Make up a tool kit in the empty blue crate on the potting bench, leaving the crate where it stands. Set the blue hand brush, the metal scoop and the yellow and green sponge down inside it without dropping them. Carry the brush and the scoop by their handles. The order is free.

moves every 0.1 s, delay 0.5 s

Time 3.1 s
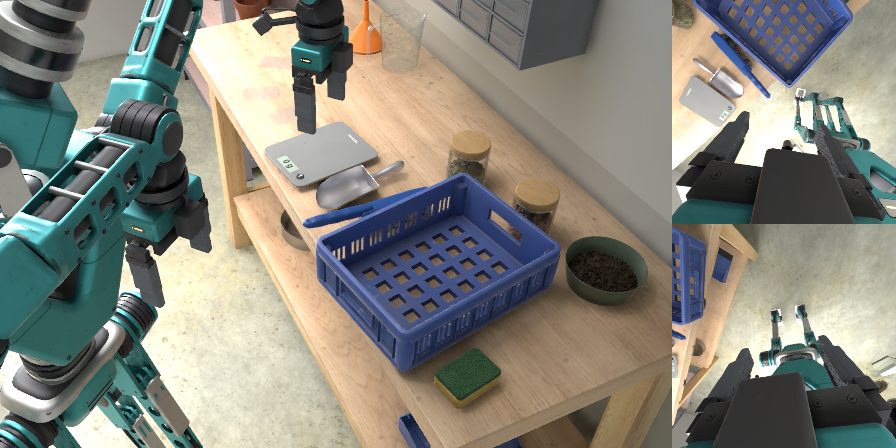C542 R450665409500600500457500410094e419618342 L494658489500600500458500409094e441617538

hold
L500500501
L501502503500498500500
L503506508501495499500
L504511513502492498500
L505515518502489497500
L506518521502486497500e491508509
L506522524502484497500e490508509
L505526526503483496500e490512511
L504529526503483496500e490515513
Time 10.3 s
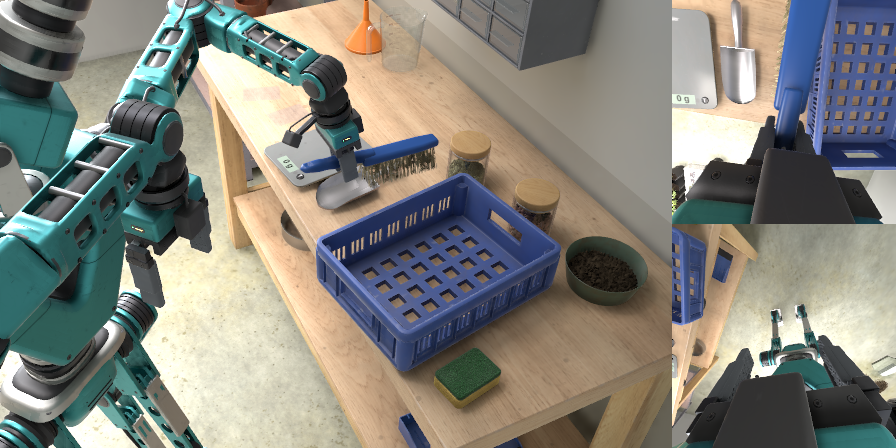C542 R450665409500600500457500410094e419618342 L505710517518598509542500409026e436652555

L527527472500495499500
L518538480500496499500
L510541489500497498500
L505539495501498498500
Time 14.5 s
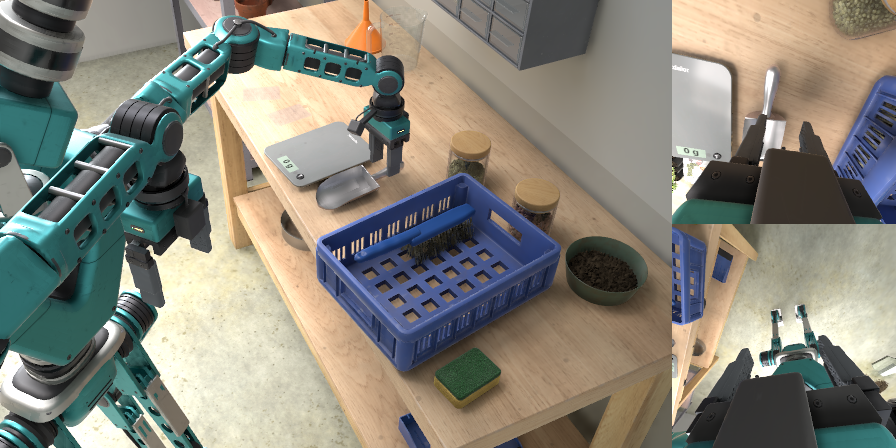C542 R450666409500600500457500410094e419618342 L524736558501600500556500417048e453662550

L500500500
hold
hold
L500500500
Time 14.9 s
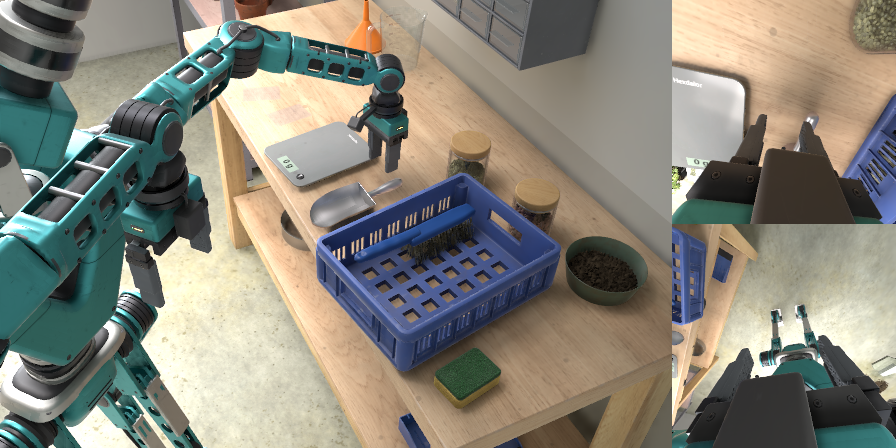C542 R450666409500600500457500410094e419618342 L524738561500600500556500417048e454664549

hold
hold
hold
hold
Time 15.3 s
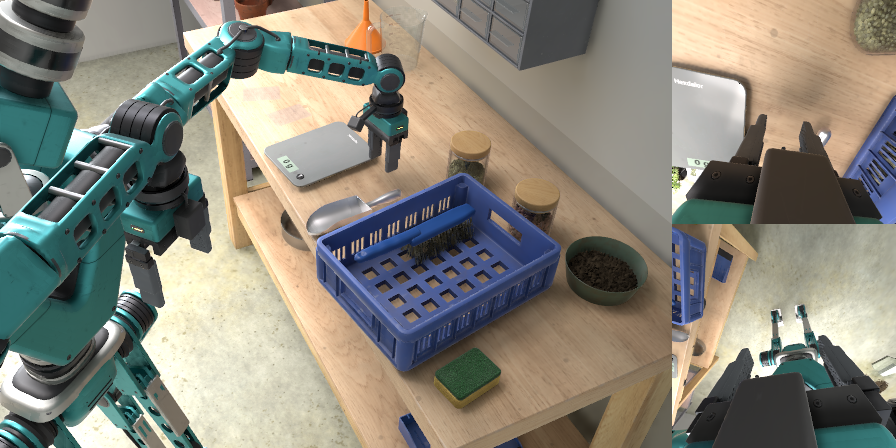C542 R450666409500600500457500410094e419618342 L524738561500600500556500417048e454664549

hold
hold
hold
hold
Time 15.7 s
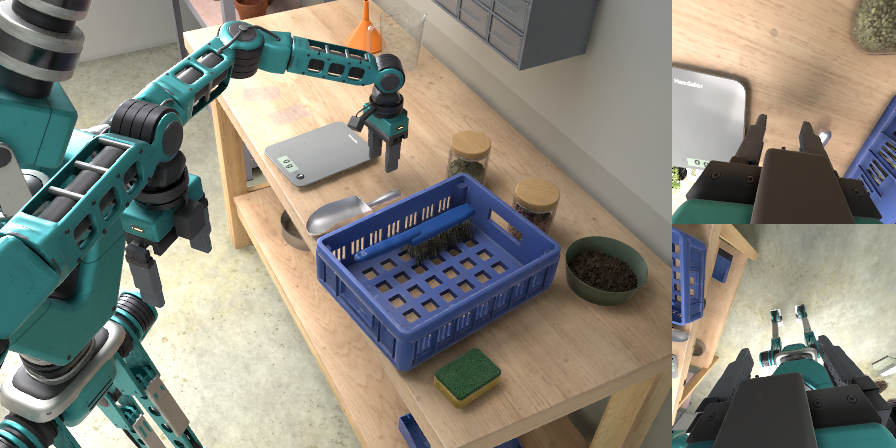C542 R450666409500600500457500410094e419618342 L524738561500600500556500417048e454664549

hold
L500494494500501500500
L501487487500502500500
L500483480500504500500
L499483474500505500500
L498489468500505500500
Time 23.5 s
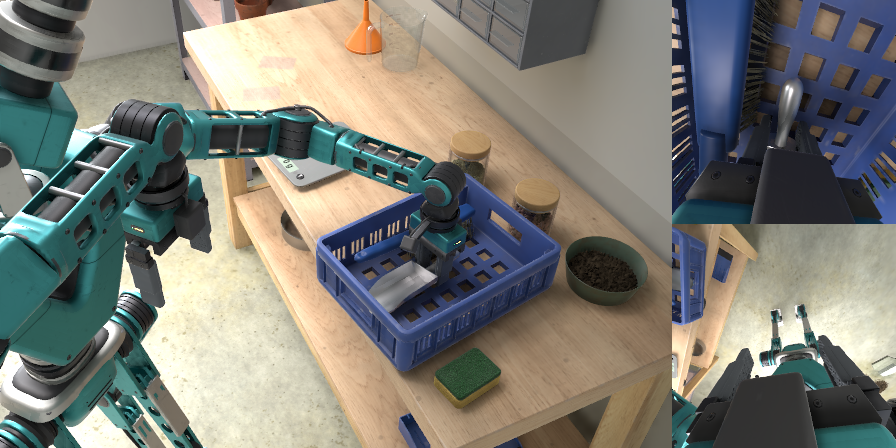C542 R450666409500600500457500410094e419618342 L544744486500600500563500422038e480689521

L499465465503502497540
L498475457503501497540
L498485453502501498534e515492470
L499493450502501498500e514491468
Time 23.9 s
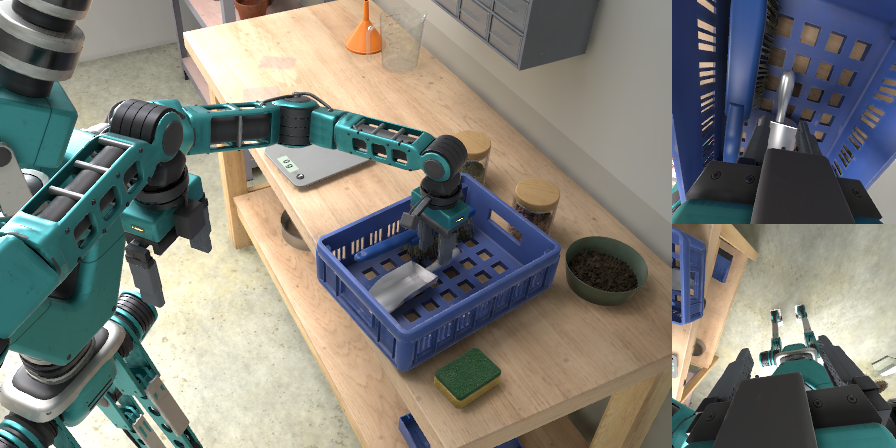C542 R450665409500600500457500410094e419618342 L544726484504600503562500422038e482682521

L499498449502501497500e513494464
L498501448502501497500
L499503449502501497500
L501509451502501497500
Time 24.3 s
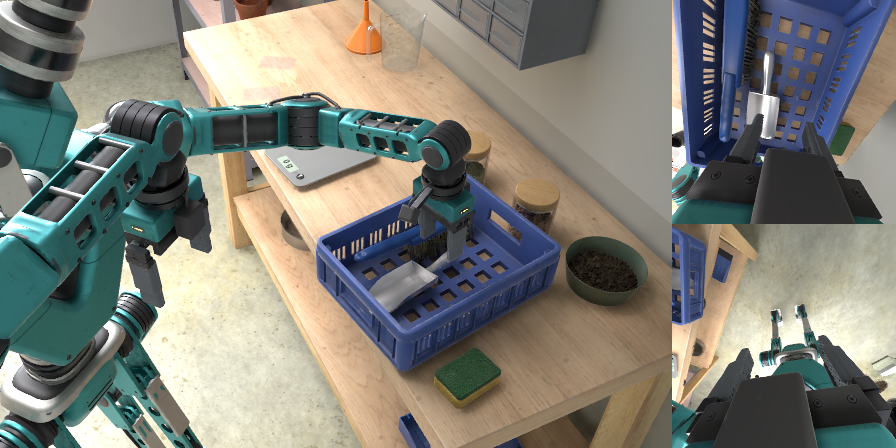C542 R450665409500600500457500410094e419618342 L544713467508599506560500420065e489679509

L504517454502501497500
L507528464503501497500
L510536475503502496500
L511538488502502496500
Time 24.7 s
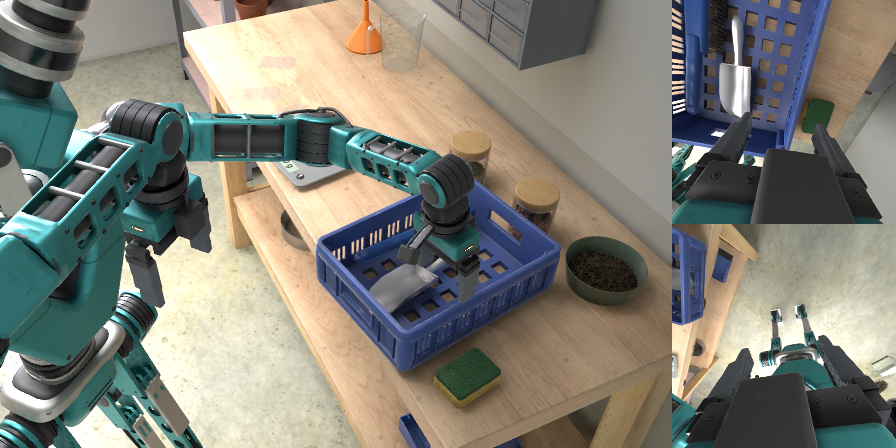C542 R450665409500600500457500410094e419618342 L543712444512599510559501419086e494678492

L510534498501501497500
L509527503501501498500
L506519503
L503510503
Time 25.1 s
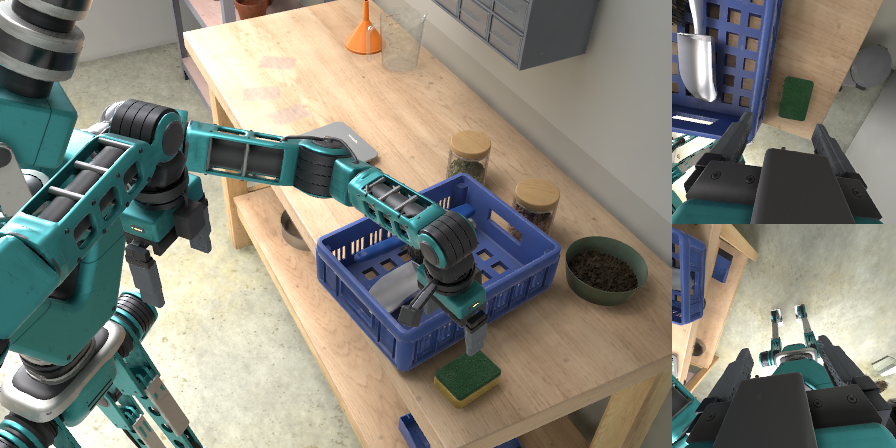C542 R450666408500600500457500410094e419618342 L546721426516598514558502419086e494680475

hold
hold
hold
L503508502
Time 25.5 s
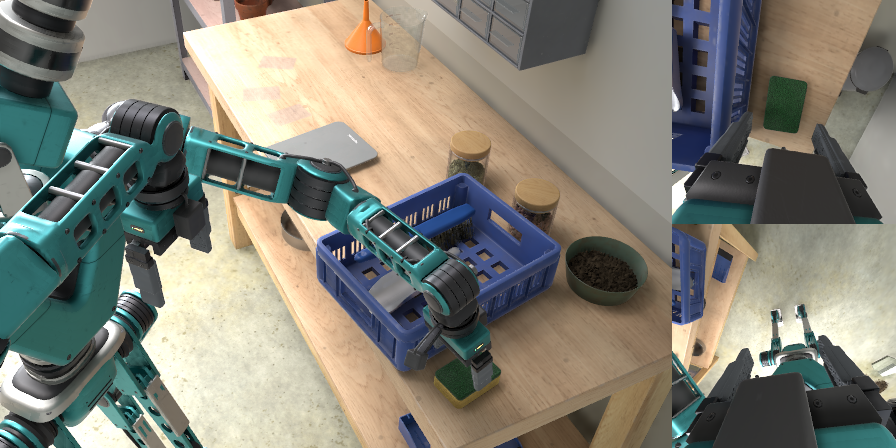C542 R450666409500600500457500410094e419618342 L550735425520597516557502418086e492685473

L505517504500499500500
L506522506
L507522506500499500460
L506519505500499500460
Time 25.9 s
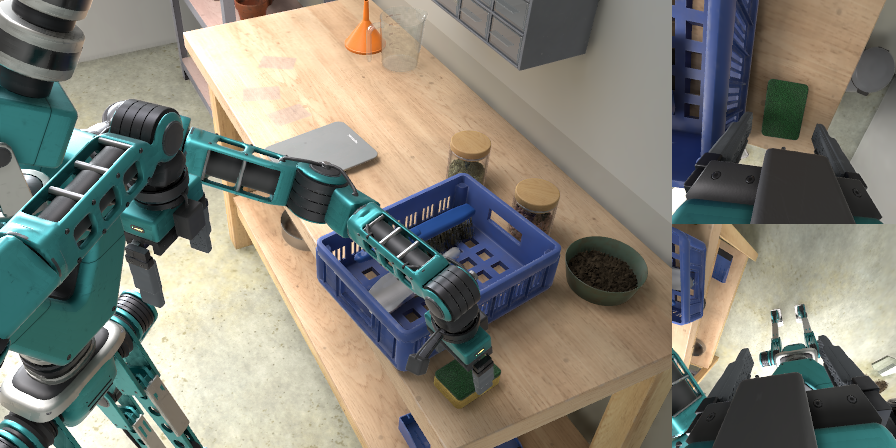C542 R450665409500600500457500410094e419618342 L550736425520597516556502418086e492685473

L504514503500499499460
L502508502500500499467
L500502500500500500500
L500500500
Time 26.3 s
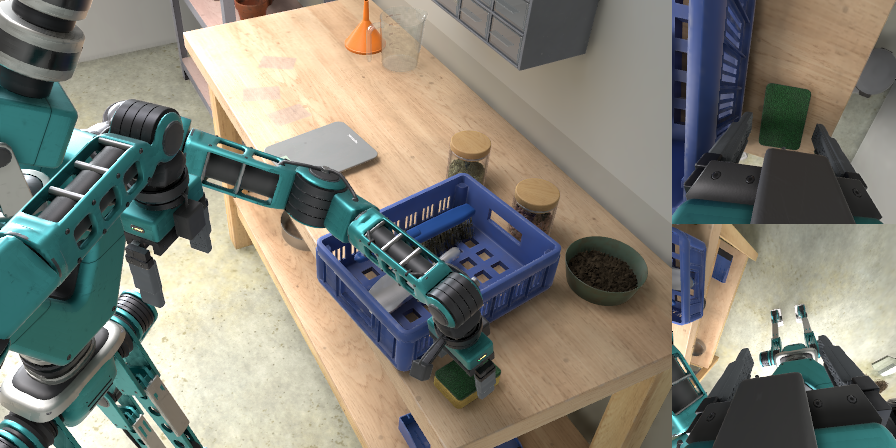C542 R450666409500600500457500410094e419618342 L553744428520597516558502418086e491688471

hold
hold
hold
L500493500500500500497
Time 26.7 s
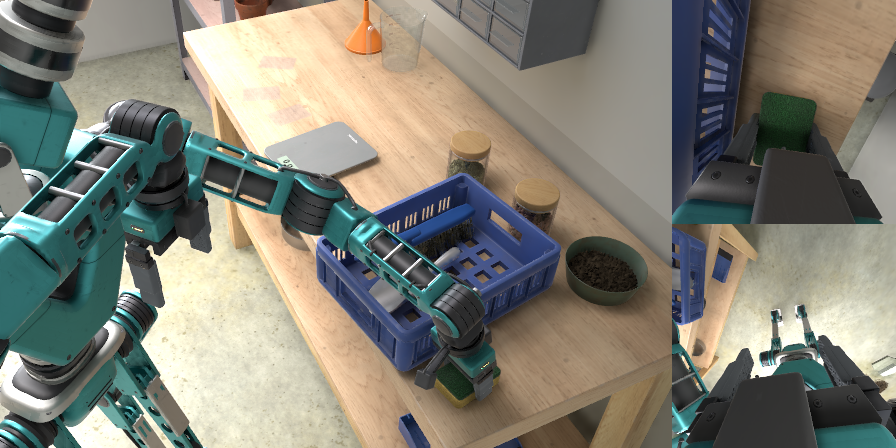C542 R450665409500600500457500410094e419618342 L554749429520597516558501419057e490689471

L500483500e504490505
L500473501
L501466503
L502459505
L502456508
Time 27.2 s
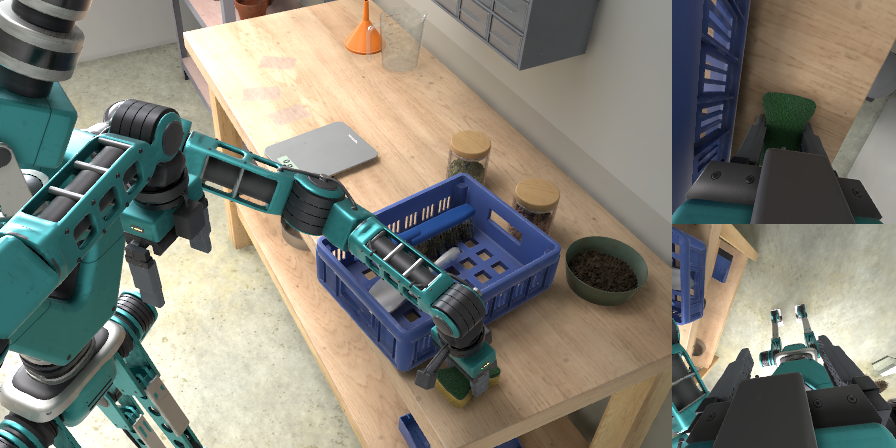C542 R450666409500600500457500410094e419618342 L554748429520597517558502419047e491689471

L502460511
L503466513
L503475511
L503482508500501500500
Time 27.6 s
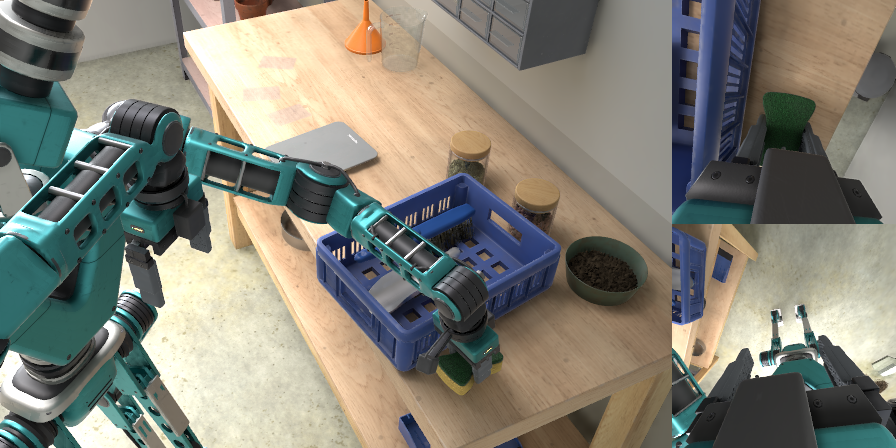C542 R450666409500600500457500410094e419618342 L554735429520597516558502419046e493682474

L501491504
hold
hold
L503500510
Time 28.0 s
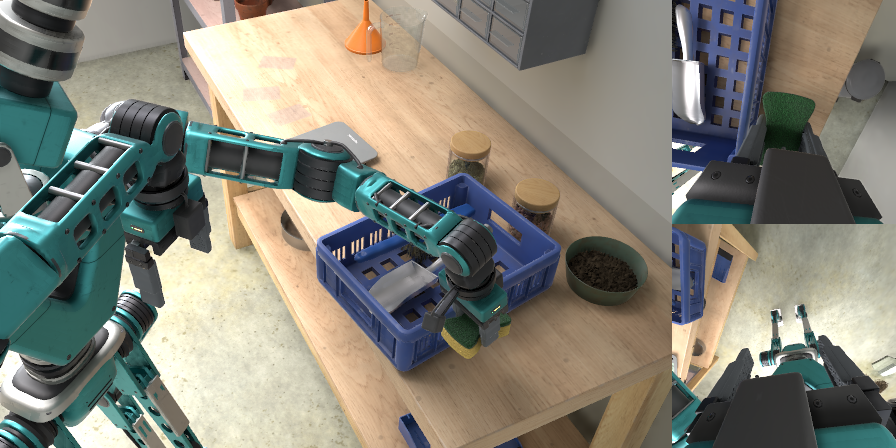C542 R450666409500600500457500410094e419618342 L556719434520597516558501419046e494676478

L506499522
L508498532e500496525
L509498538500501500500e499496529
L511499544
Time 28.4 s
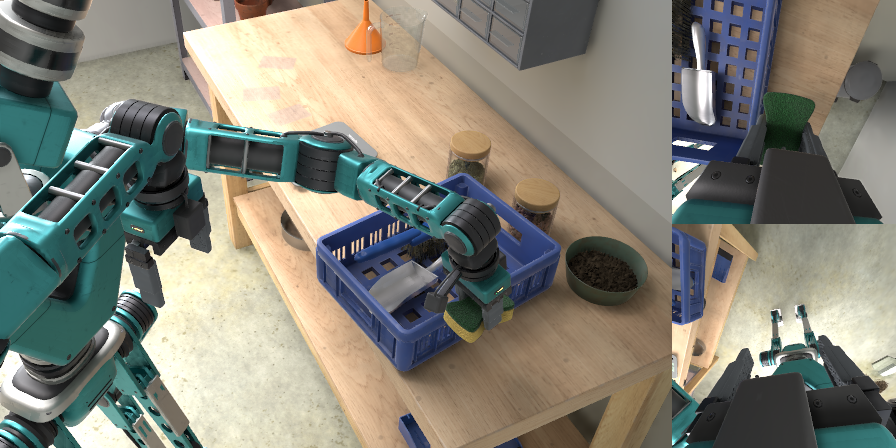C542 R450666409500600500457500410094e419618342 L556715436520597516558501418046e495675479

L512502548500501501500
L513508549
L512517547500501500500
L509530537
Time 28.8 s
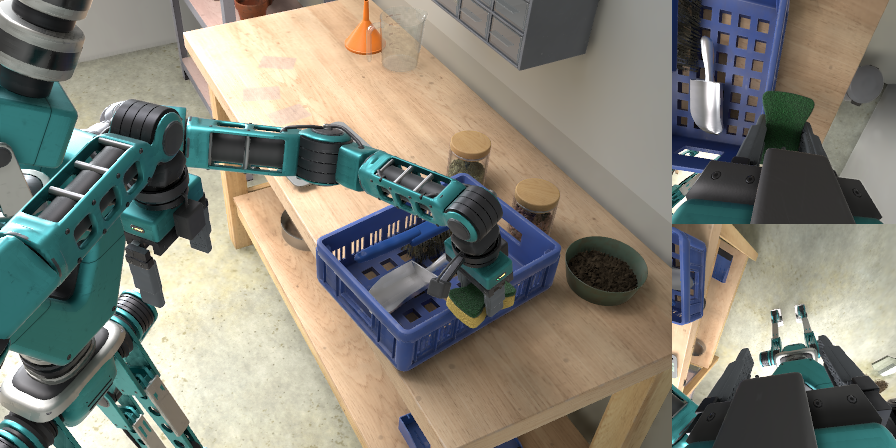C542 R450666409500600500457500410094e419618342 L559715447521597516557501418046e494674489

L506540526
L504543515501501500500
L502539509
L501532504
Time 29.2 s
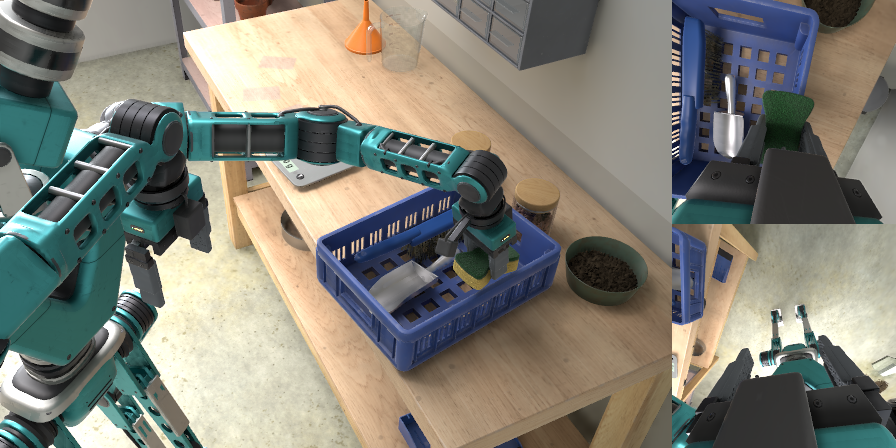C542 R450665409500600500457500410094e419618342 L564717468520597516556502417046e492676501

L501525502
L500519501
L500515500
L500508500
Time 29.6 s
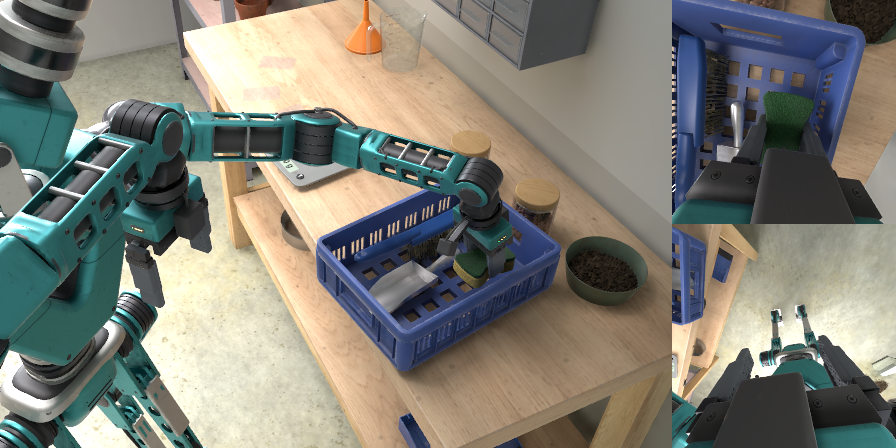C542 R450666409500600500457500410094e419618342 L566734478520597516555502416046e490683503

hold
hold
L500502500
L500501500500500500526
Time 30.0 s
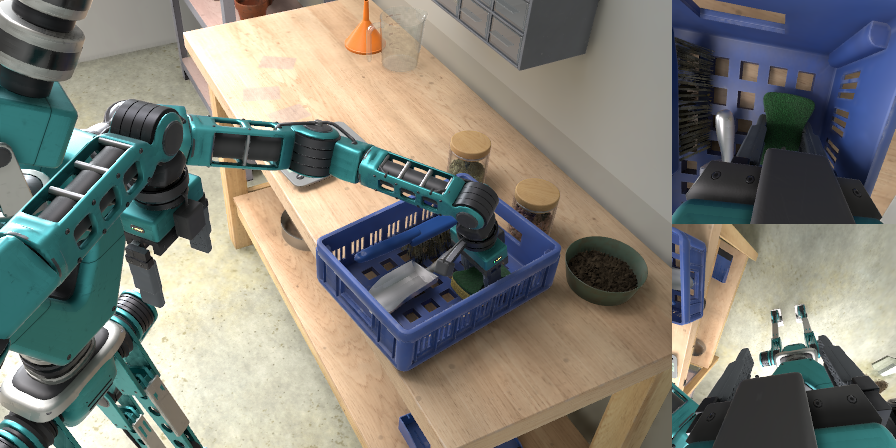C542 R450666409500600500457500410094e419618342 L566745479520597516555502416046e489687502

L500501500
hold
hold
hold
hold
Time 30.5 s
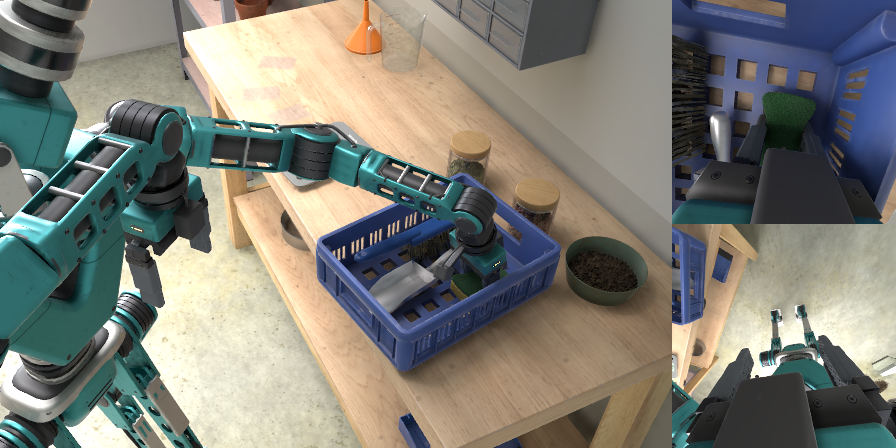C542 R450666409500600500457500410094e419618342 L566746479521597516555502416046e489687502

L500498500
L499491500e501493505
L498482500
L497473500
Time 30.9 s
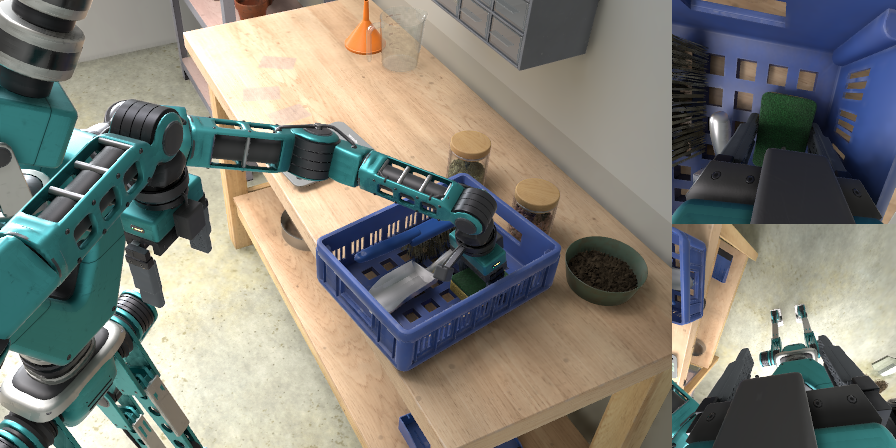C542 R450666409500600500457500410094e419618342 L566746479520597516555502416072e489687502

L496467500
L495461500
L493458501500500500522
L491457501
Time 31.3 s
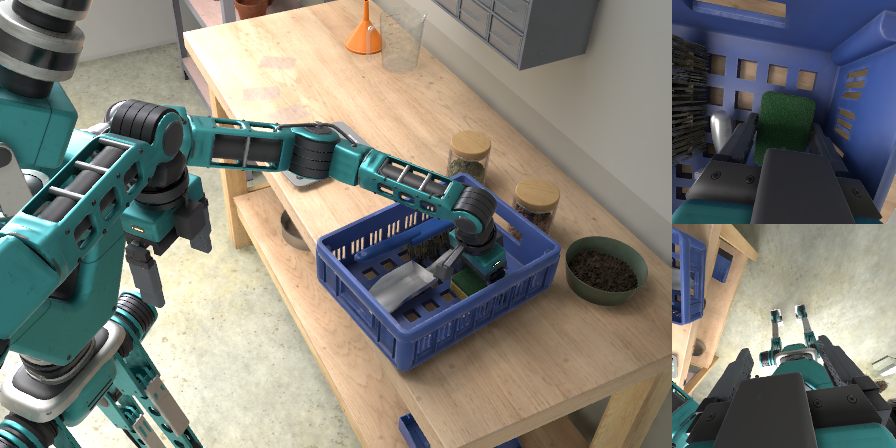C542 R450666409500600500457500410094e419618342 L566743479521597516555502416072e489685504

L490459501
L490465500
L491471500
L493478500
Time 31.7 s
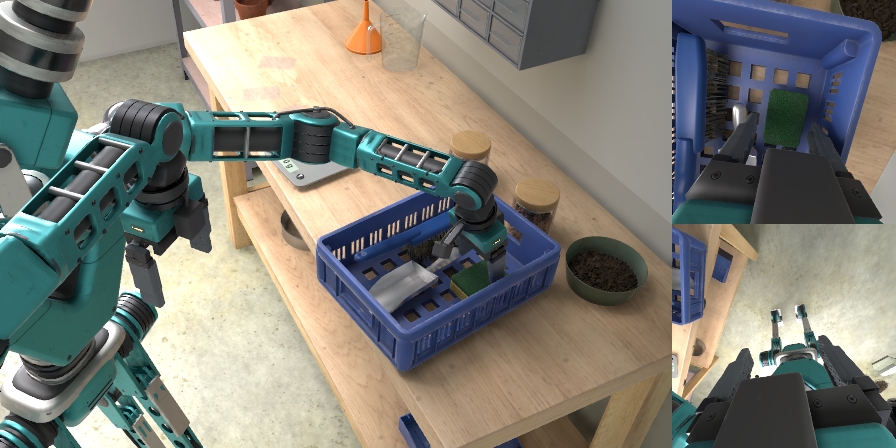C542 R450665409500600500457500410094e419618342 L564728479521596516555502416072e489679508

L494485500
L497492500
Le499496502
hold
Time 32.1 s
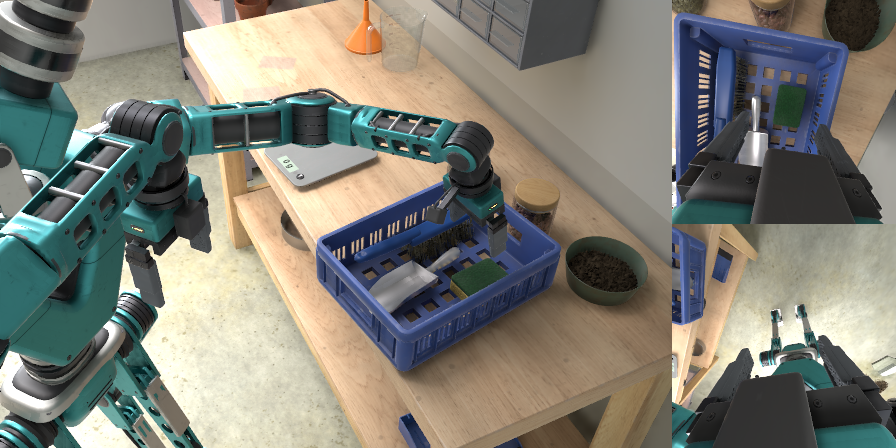C542 R450666409500600500457500410094e419618342 L559709479521596516555502416094e489674511

hold
L500500500
hold
hold
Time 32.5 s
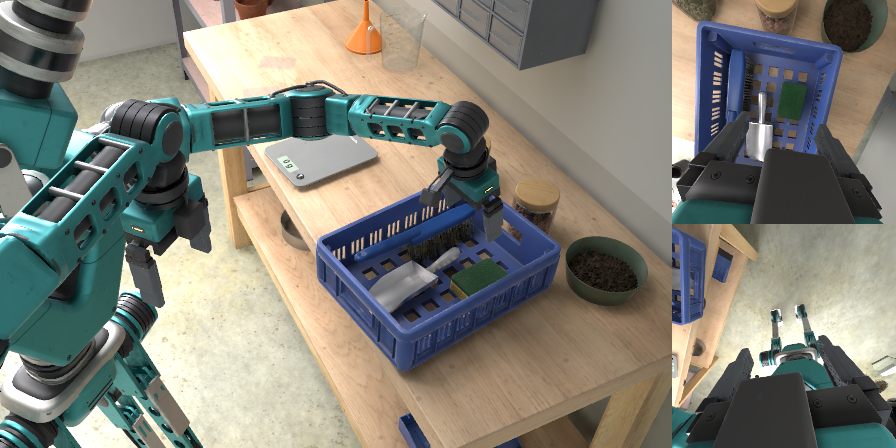C542 R450665409500600500457500410094e419618342 L558705479521596516555502416094e489672512

hold
hold
hold
hold
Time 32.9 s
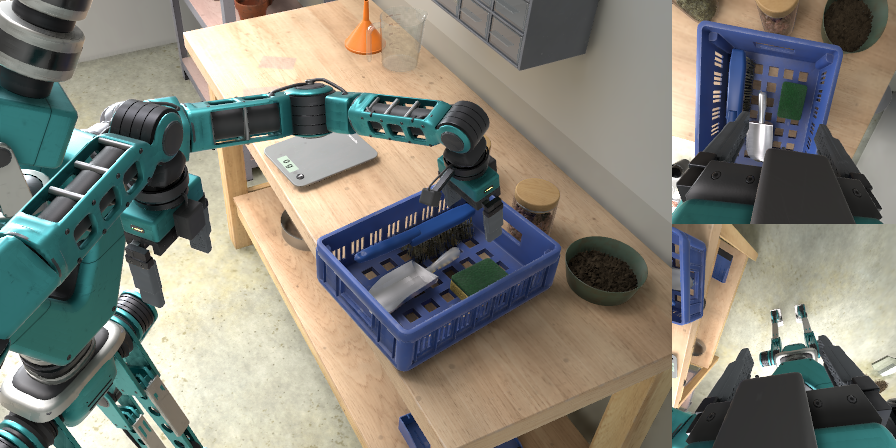C542 R450666409500600500457500410094e419618342 L558705479521597516555502416094e489672512

hold
hold
hold
hold
